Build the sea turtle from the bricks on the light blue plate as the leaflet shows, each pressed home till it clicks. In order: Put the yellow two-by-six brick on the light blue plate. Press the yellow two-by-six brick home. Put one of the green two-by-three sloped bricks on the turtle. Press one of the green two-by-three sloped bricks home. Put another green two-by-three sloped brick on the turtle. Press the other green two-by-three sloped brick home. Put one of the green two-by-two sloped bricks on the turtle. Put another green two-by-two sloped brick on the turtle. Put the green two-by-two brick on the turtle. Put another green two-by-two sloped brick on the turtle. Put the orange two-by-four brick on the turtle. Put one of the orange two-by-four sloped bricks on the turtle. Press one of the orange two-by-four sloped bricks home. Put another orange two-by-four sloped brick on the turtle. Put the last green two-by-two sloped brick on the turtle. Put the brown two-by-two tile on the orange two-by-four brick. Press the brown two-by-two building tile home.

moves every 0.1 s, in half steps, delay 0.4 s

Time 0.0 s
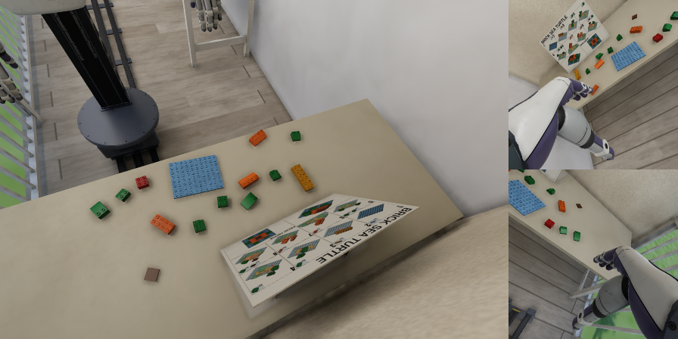C561 R363624370500600500543500410096t515488623i521606624m504606625r487607622l472604602e272587371 L471609436500600500457500590096t515512623i521394624m504394625r487393622l472396602e463595534

hold
B503500499
B512500497
B525500493
B537500489
B546500487
B555501485
B560502483
B563502482
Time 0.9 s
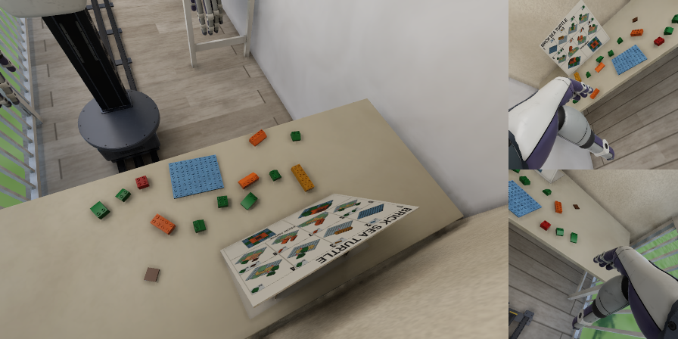C561 R364623361500600500541500409096t515488623i521606624m504606625r487607622l472604602e274587363 L473609425500600500459500591096t515512623i521394624m504394625r487393622l472396602e468595523

B564503482
B563504482
B558505483
B551505485
B542504488
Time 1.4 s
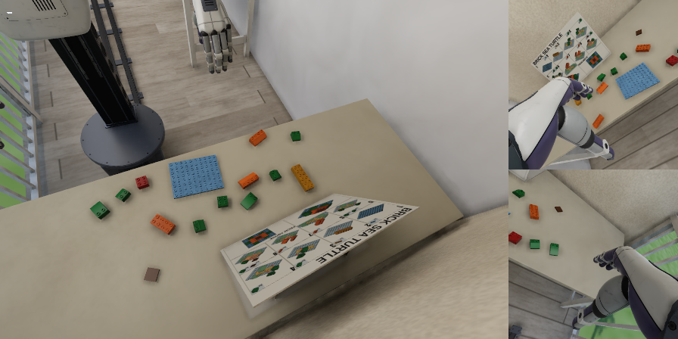C561 R370624329500600500535500406096t515488623i521606624m504606625r487607622l472604602e280587337 L483609386500600500465500594096t515512623i521394624m504394625r487393622l472396602e484595484

B533504491
B522503493
B510501497
hold
hold
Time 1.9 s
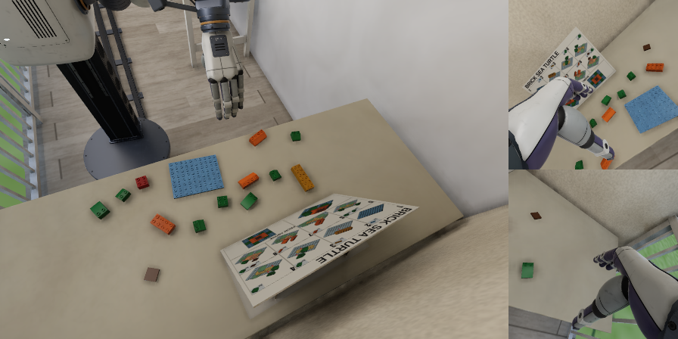C561 R375624303500600500530500405096t515488623i521606624m504606625r487607622l472604602e285587317 L491610354500600500470500595096t515512623i521394624m504394625r487393622l472396602e497595452

hold
hold
hold
hold
hold
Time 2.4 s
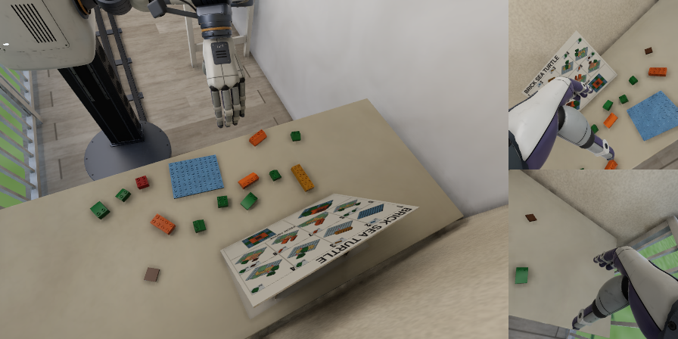C561 R375624302500600500530500404096t515488623i521606624m504606625r487607622l472604602e285587315 L491609352500600500471500596096t515512623i521394624m504394625r487393622l472396602e498595450

hold
Li499500500m500504500
Li498500500m500524497r500516501l500505502
Li496500500m501551480r500543492l502529507
Li495500500m502555456r502562465l506558491
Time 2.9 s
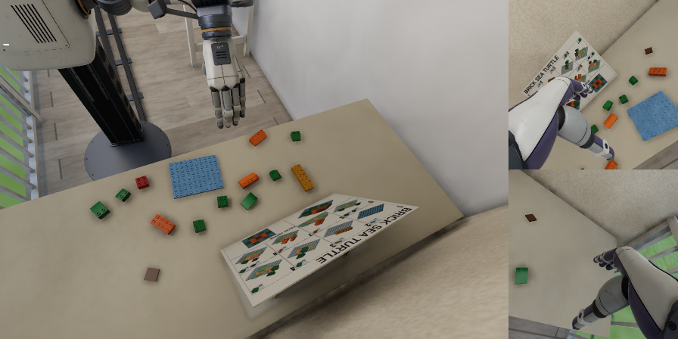C561 R375624301500600500530500404096t515488623i521606624m504606625r487607622l472604602e285587315 L491609352500600500471500596096t515512623i521394624m504394625r487393622l472396602e498595450

Lm502534457r503548448l507558463
Lm501512473l505533455
Ll501507467
Lm500501495l500500489
L501502499t500497501i500503501r500499495l500500495
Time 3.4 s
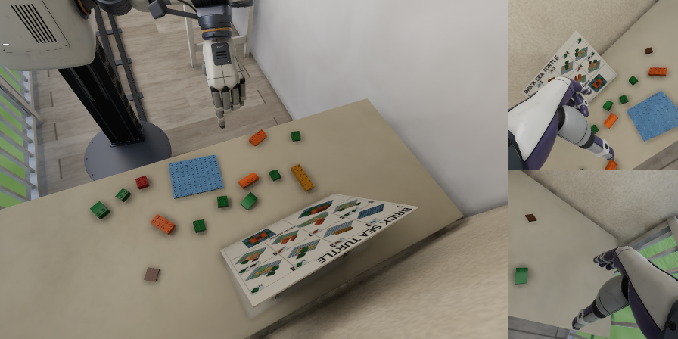C561 R375624301500600500530500404096t515488623i521606624m504606625r487607622l472604602e285587315 L491609352500600500471500596073t515512623i516395624m506454586r489457590l478454594e498595450

L520514498500488500500t500488501i500512501
L544530495500472500500t500489501i500512501
L567546493500458500500t500487500i500511499
L581556491500448500500t500489500i500510500
L590562491500444500500t500488500i500504500
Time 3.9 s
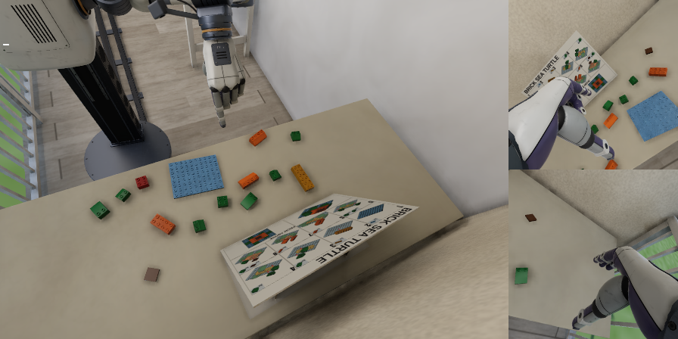C561 R375624301500600500529500404096t515488623i521606624m504606625r487607622l472604602e285587315 L492610351500600500468500595065t515508624i515401626m506456575r490460567l478461560e498595450

L590564488500444500500t500489500i500510500m500500499l501500499
L591564490500442497500t500498500i500502500l501500500
L591564490500442497500t500491499i500510499l500500499
L588562489501442499500t499500500i500499500l500500501
L588562489500442500500
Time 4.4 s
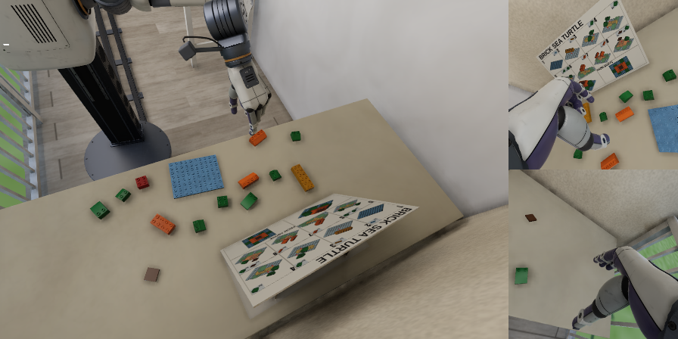C561 R375624301500600500530500404096t515488623i521606624m504606625r487607622l472604602e285587315 L512624349499600500432499574038t515489624i515416626m506456574r490459566l479461560e498597448

L590562488499442499500t500503500
L590562488500442497500m500500501
L590562488501442499500
L588564489501442499500l500500499
L585568489501444499500
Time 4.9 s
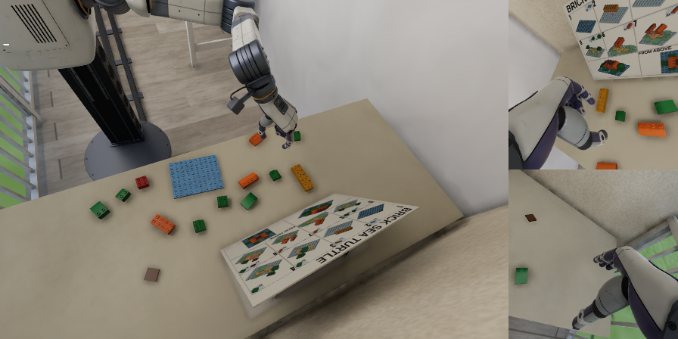C561 R375624301500600500529500404096t515488623i521606624m504606625r487607622l472604602e285587315 L534639347499600499405499532035t515487624i515419625m506456574r490459566l479461560e499610436

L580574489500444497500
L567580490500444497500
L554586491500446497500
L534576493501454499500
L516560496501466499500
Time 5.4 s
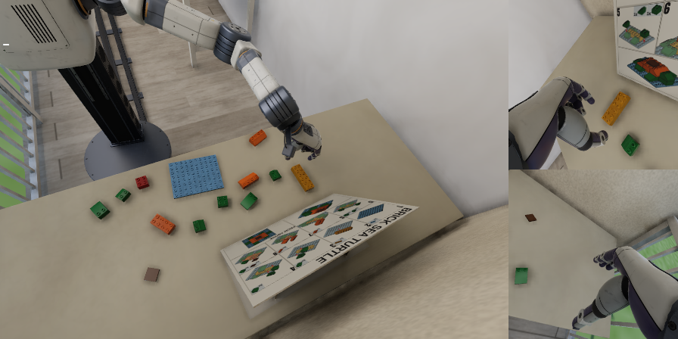C561 R375624301500600500529500404096t515488623i521606624m504606625r487607622l472604602e285587315 L556655345499600500401499484035t515487624i515418626m506456575r490459566l479461559e495620415

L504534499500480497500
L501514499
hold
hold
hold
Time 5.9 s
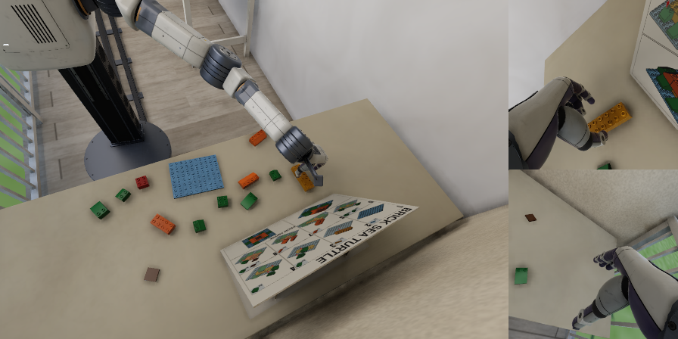C561 R375624301500600500529500404096t515488623i521606624m504606625r487607622l472604602e285587315 L564672343500600500412500452035t515487624i515418626m506456575r490459566l479461559e489622396

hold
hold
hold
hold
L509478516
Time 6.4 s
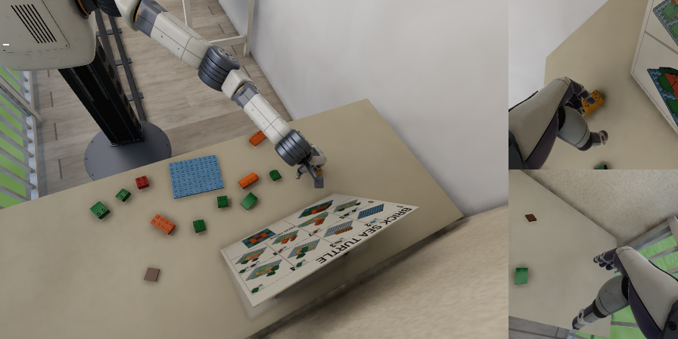C561 R375624301500600500530500404096t515488623i521606624m504606625r487607622l472604602e285587315 L564672343500600500413500451035t515487624i515418626m506456575r490459566l479461559e488622396

L518458535
L534450564500498500500
L545462581e530478562
L550492587
L545522578499498501500
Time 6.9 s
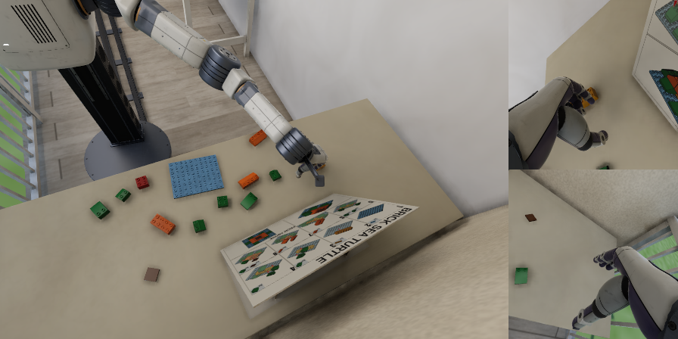C561 R375624301500600500529500404096t515488623i521606624m504606625r487607622l472604602e285587315 L565668346501600500413501451035t515487624i515418626m506456575r490459566l479461559e490622399

L529544549
L513546523500498500500
L503532506
hold
L500502500
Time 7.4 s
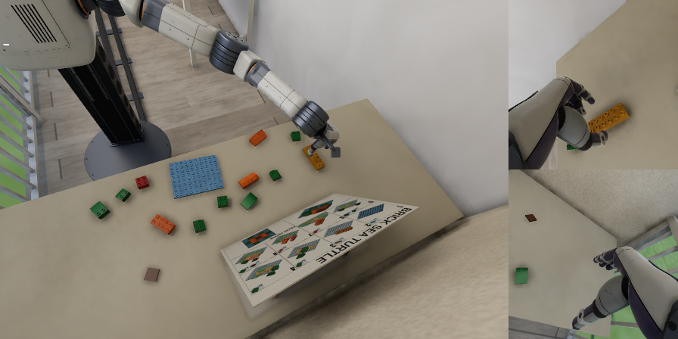C561 R375624301500600500530500404096t515488623i521606624m504606625r487607622l472604602e285587315 L576668364500600499414500450035t515487624i515418626m506456575r490459566l479461559e494620411

hold
hold
L496516496t500495500i500505500
L490532493
L492534494i500505500
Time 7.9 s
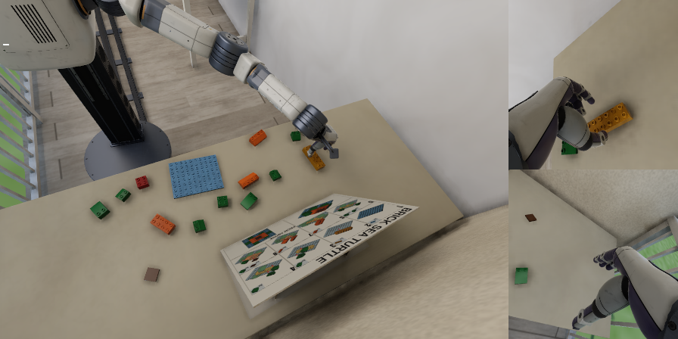C561 R375624301500600500529500404096t515488623i521606624m504606625r487607622l472604602e285587315 L576672365500600500414500449035t515487624i515418626m506456575r490459566l479461559e494621411

L497526497t500496500i500505500
L500516500500502500500i500505500
Lt500497500i500505500
L500502500t500497500i500505500
Lt500497500i500505500
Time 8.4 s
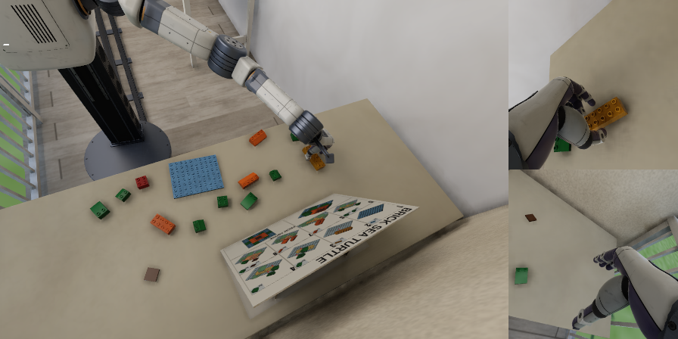C561 R375624301500600500530500404096t515488623i521606624m504606625r487607622l472604602e285587315 L575678364500600500414500449027t515482624i515424626m506456575r490459566l479461559e493623410

Lt500496500i500505500
Lt500496500i500505500
Lt500496500i500506500
Lt500498500i500504499m500500499
Lt500490498i501511497m500500497r500500498l500499498
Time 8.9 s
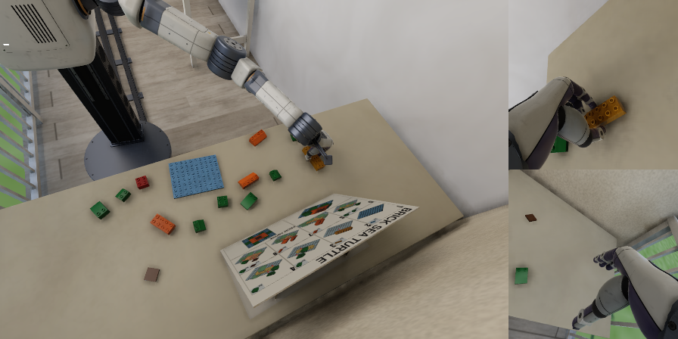C561 R375624301500600500530500404096t515488623i521606624m504606625r487607622l472604602e285587315 L575679364500600500413500450019t515478624i516432626m506456575r490459566l479461559e493624410

Lt501483495i502517494r500500497l501500497
Lt501480495i502518494m500500497l501499497
Lt502480495i503519494m500500497r500500497l501499498
Lm500500497r500500497l500500498
L493486498500506500500m500500497l500500498
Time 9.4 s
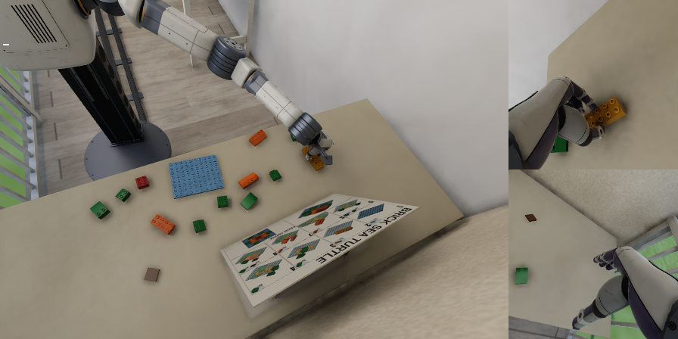C561 R375624301500600500530500404096t515488623i521606624m504606625r487607622l472604602e285587315 L575679364500600500413500450016t515476624i515435625m506456572r490459564l479461558e493624410

L479462495500518500500m500500497r500500497l500500498
L454450488500532500500
L421458483500544500500m500500497r500499497l500499498
L398474477500552500500
L386488474501554501500m500500497l500499498
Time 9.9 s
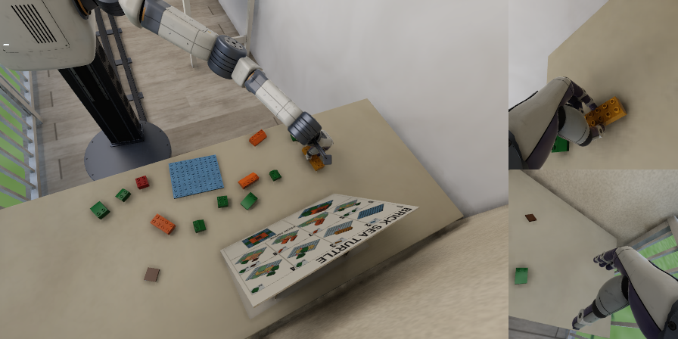C561 R375624301500600500530500404096t515488623i521606624m504606625r487607622l472604602e285587315 L573676363500600500411500455015t515475624i516435625m506456568r490460560l479460554e494624414

L384494471500554503500r499499498e508462571
L384498471500556503500e508454558
L384498474500556503500m500499499r499499499l500499499
L384500474500554503500
L385500473500554503500
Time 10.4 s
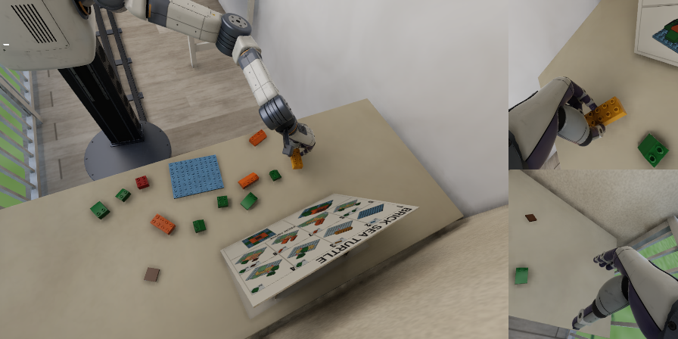C561 R375624301500600500530500404096t515488623i521606624m504606625r487607622l472604602e285587315 L550670358501600500400501494015t515475624i516435625m506456564r490459557l478459552e497619436

L387500471500556503500
L385498473500556503500
L385498473499554501500
L385498473499554501500
L388498473500554503500
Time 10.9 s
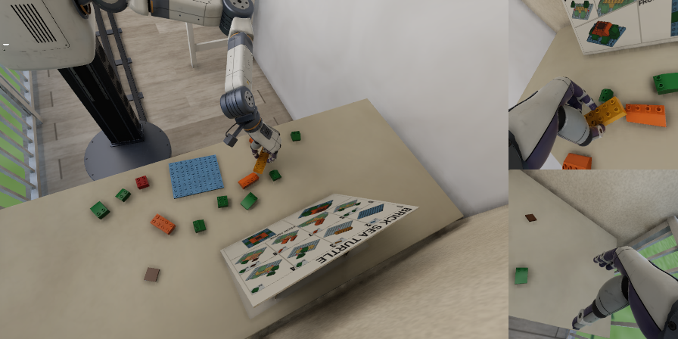C561 R375624301500600500529500404096t515488623i521606624m504606625r487607622l472604602e285587315 L521669351501600501408501540016t515475624i516435625m506455563r490458556l478458551e498610444

L387500471500554503500
L387502471499554501500
L393510476500552500500
L407520479500546500500
L430528483499538501500
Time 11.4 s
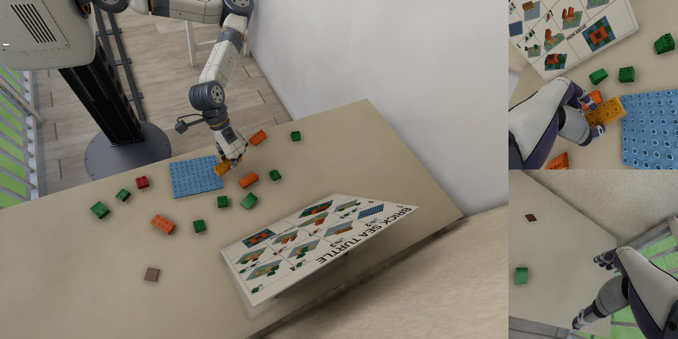C561 R375624301500600500530500404096t515488623i521606624m504606625r487607622l472604602e285587315 L493669344500600500436500577016t515475624i516435625m506455563r490458556l478458551e497611444

L459530488500528503500
L483524496501516501500
L496514498
hold
L500500500499500501500
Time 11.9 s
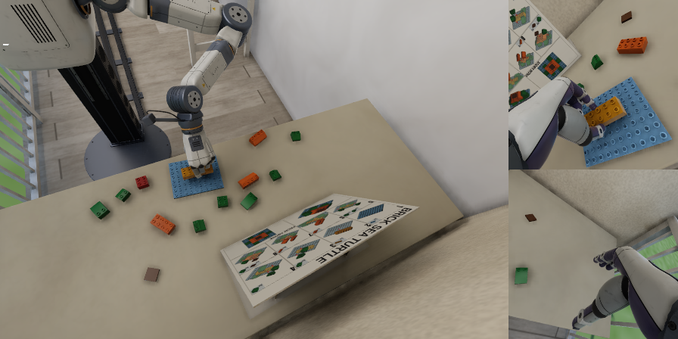C561 R375624301500600500530500404096t515488623i521606624m504606625r487607622l472604602e285587315 L473674340500600500468500595016t515475624i516435625m506455563r490458556l478458551e496619440

hold
hold
L501502501500498500500
L503504500500496500500
L503506500
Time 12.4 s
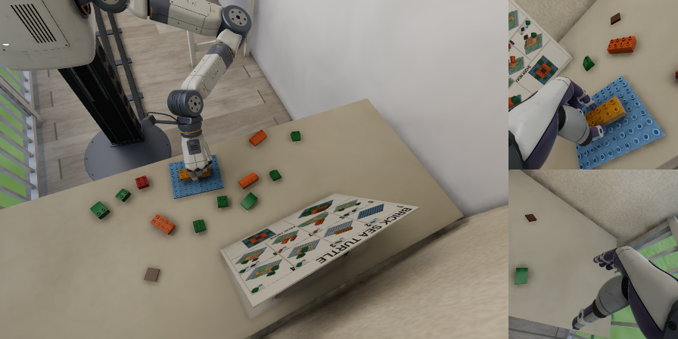C561 R375624301500600500530500404096t515488623i521606624m504606625r487607622l472604602e285587315 L472675339500600500470500596016t515475624i516435625m506455563r490458556l478458551e496619440

L500506500
L500506500
L500508500
L500508500
L500510500
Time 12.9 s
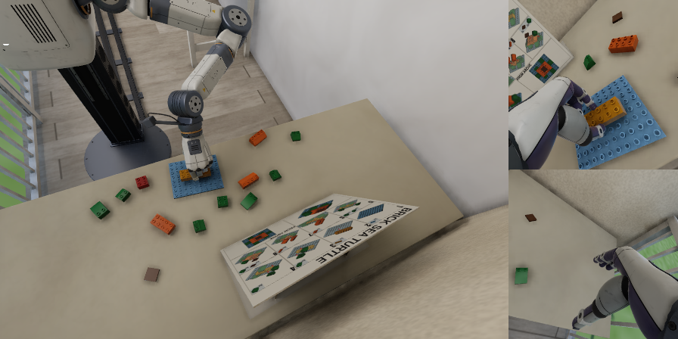C561 R375624301500600500529500404096t515488623i521606624m504606625r487607622l472604602e285587315 L473676339500600500469500595016t515475624i516435625m506455563r490458556l478458551e496620440

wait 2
L501504501501500499500t502485497i501514496r500499500
L501498501t501495499i501505499
Lt500501500i500499500r500501500
L500494500t500503500i501497500r500501500
L500484500t500505500i500495500
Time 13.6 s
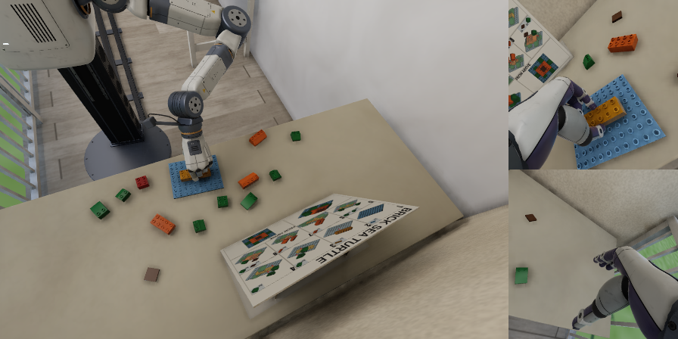C561 R375624301500600500530500404096t515488623i521606624m504606625r487607622l472604602e285587315 L473677339500600500469500595016t515475624i516435625m506455563r490458556l478458551e496620440

L500474497t500514500i500484500m500501505r500501504l500502503
L506476483t500510500i499487500m500500506
L510482466t500506500m500500506r500501507l501502506
L513492455m500500506l501500504
L513502458m500501505r500500504l501500502
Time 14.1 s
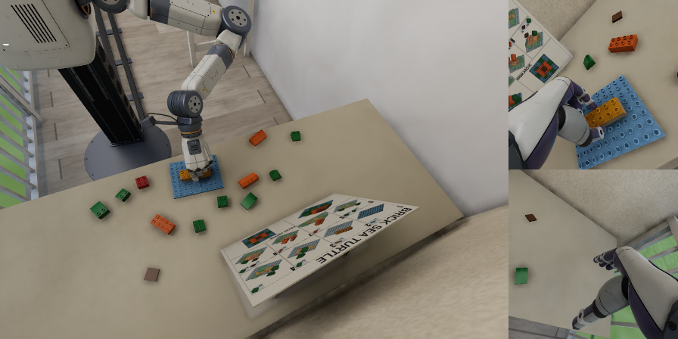C561 R375624301500600500529500404096t515488623i521606624m504606625r487607622l472604602e285587315 L473675339500600500469500595023t515480624i516430626m506455563r490458556l478458551e496619440

L508512473m500501504r500500502l500500502
L503518489r500500502
L501528499r500500502
L500536500l500500501
L500544503
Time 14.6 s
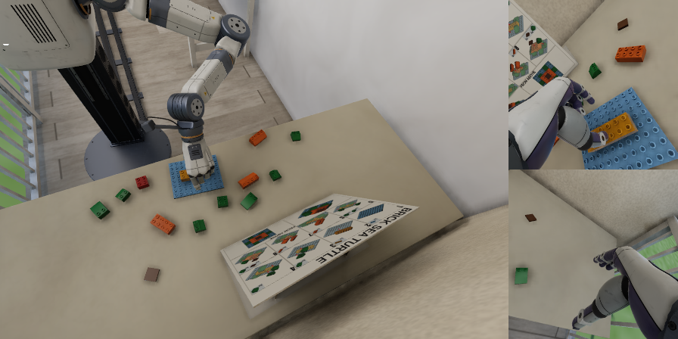C561 R375624301500600500529500404096t515488623i521606624m504606625r487607622l472604602e285587315 L475672331500600500469500595036t515488624i515418626m506456573r490460564l479460557e495625433

L500554503t500498501e497510503
L501550504t501498501l501501501
Lt502496501
hold
Lt503496501
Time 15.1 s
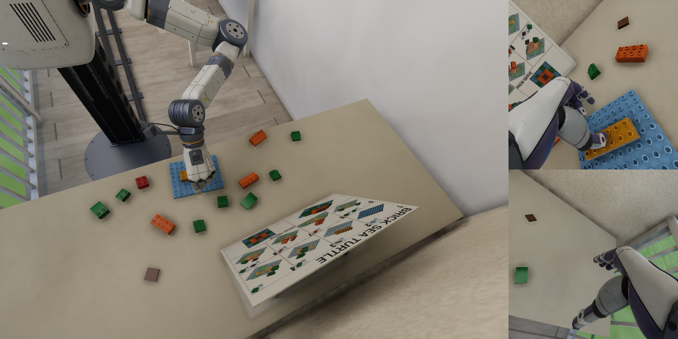C561 R374623302500600500529500404096t515488623i521606624m504606625r487607622l472604602e285587315 L475675330500600500469500595038t514490624i515418626m506456574r490460566l478460559e494626432

hold
L501524504496500498500
L500482503496504498500t503496502
L480450494494514500500t504497502
L444436478493528498500
